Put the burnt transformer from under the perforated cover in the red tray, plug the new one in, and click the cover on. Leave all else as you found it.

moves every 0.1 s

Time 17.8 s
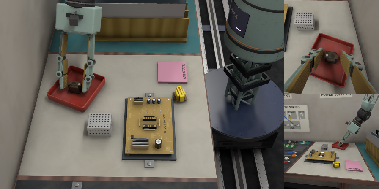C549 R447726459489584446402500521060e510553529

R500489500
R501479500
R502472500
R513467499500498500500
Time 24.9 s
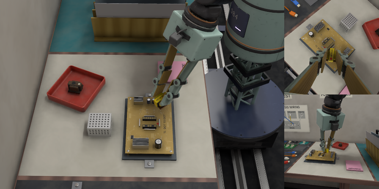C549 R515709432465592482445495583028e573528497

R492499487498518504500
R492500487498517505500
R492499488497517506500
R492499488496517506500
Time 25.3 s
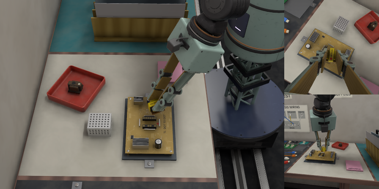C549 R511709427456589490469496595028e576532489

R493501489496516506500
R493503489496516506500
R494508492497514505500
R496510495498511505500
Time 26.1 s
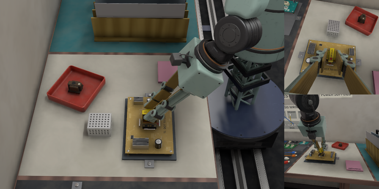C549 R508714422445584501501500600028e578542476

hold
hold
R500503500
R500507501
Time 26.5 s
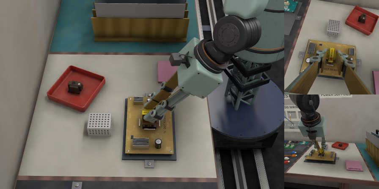C549 R508715422445584501501500600028e578542476

R500509501
R500508500
R500506500
R500506500
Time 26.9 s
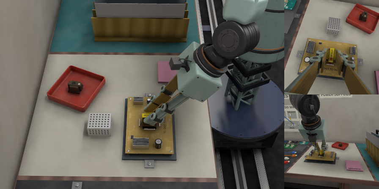C549 R508718422445584501501500600028e577544474

R500504500
hold
hold
R500505500500500500500
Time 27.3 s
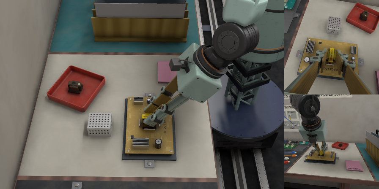C549 R508719422445584500501500600028e577545474

R500509500
R500512500
R500515500
hold
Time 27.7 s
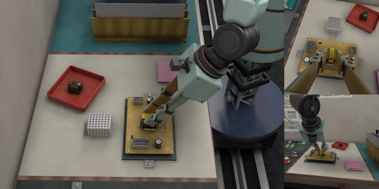C549 R508719422445583500501500600028e577545473

hold
R500510500
R500505500
R500502500
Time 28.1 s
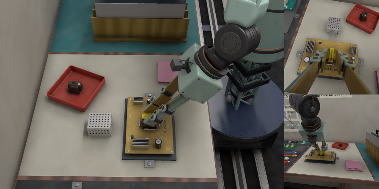C549 R508719422444583500501500600028e577545473

R500499500
R500498500
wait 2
R500499500500500499524
R500500500
hold
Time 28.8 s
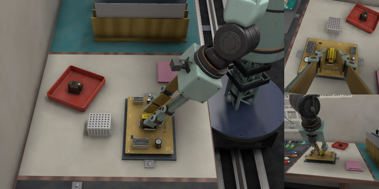C549 R508719422444583500501500600041e577545473

hold
hold
hold
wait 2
R501496500500498499500
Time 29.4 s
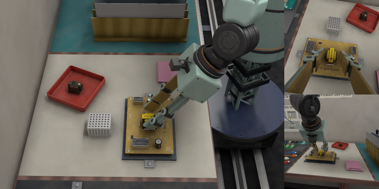C549 R508719422445584500501500600052e577545474

R501491500500496499500
R500482500499492499500
R499475499499488498500
R497470501499485497500
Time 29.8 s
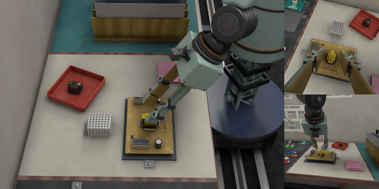C549 R508710422447585492487501599052e577538481

R494471500498482497505
R488479500499481497500
R483487500500481497510
R479493499500481497500
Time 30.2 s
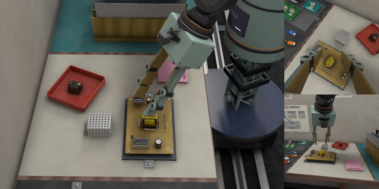C549 R502702421455586478460502592063e574530494

R477496500500480497505
R476498500500480498500
R475500499500481499506
R475499499499481500500
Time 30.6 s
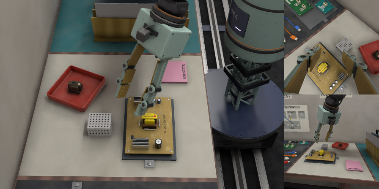C549 R492702422465588467435503576073e563530501

R476498499499481500504
R479498500499484500500
R483498499499487501500
R485498498499489501505
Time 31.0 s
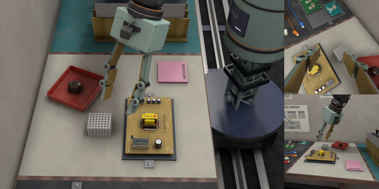C549 R484702422473587459419503559081e554532506

R483497498498487502500
R479498499498484502505
R477499500498482502500
R478502500497481502503
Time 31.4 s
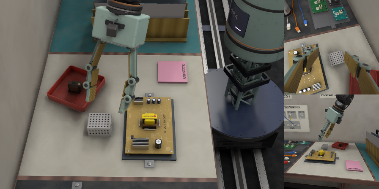C549 R476702422482586452407501538090e546535509

R481506499497481502500
R483510499497481503500
R489517500498482502500
R494521500498485501500
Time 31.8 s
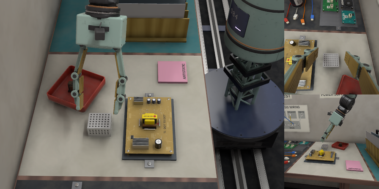C549 R470708422494584446401499511091e534542511

R497519500499489500500
R499514499499493500500
R500507500
hold
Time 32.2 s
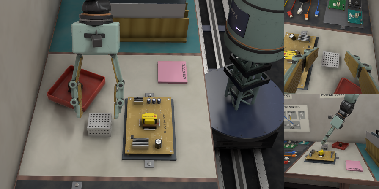C549 R469713421499584445400500502091e527547510

R500500501500500500500
R500500500
hold
R500502500
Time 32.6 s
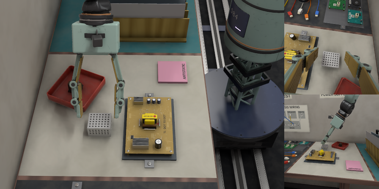C549 R469713421499584445400500501090e527547510

R499506500
R499513500
R500520500
R500524500
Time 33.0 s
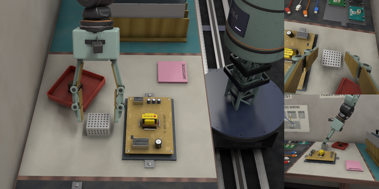C549 R469719421499584445400500501090e525551508

R500523500
R501519501
R500514500
R501507500
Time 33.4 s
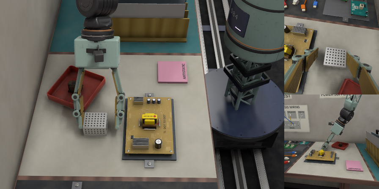C549 R469726422499583445400500501090e521556505

hold
hold
R500499500500500499462
hold
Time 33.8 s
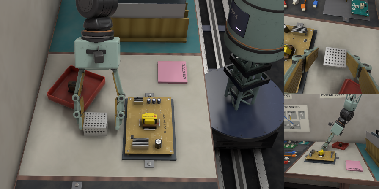C549 R469727421499584445400500502089e521556505

R500500500500500500500
hold
hold
hold
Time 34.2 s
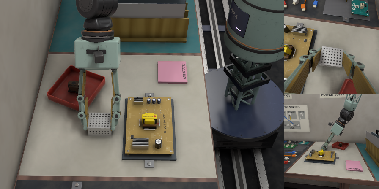C549 R469727421499583445400500502064e521556505

hold
hold
hold
hold
R500496500
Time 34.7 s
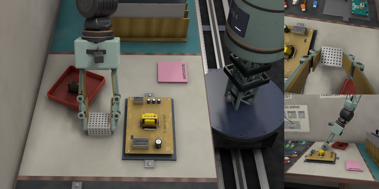C549 R469727421499583445400500501064e521556505

R500490500
R500480500
R500471500
R502461500
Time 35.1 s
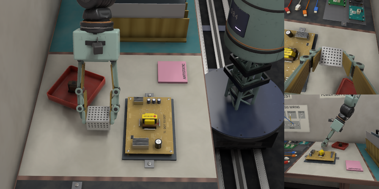C549 R469717421499583445400500502064e524551508

R507457500
R520462500500500499500
R534472500
R544486500
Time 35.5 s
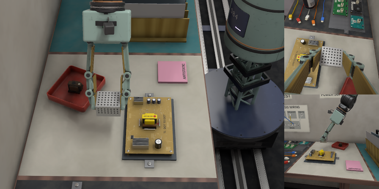C549 R480702422498583445400500502064e536539512

R549496499
R550501500
R548502500
R539507500
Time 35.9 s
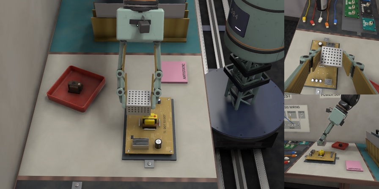C549 R498702422498583445400499503064e547532511

R527513500
R514515500
R505512500
R501507500
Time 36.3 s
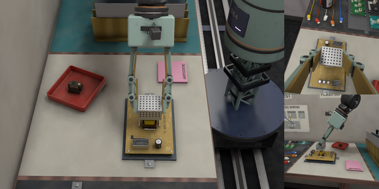C549 R506708422499583445400501502064e548534508

hold
hold
hold
R500504500
R500509500
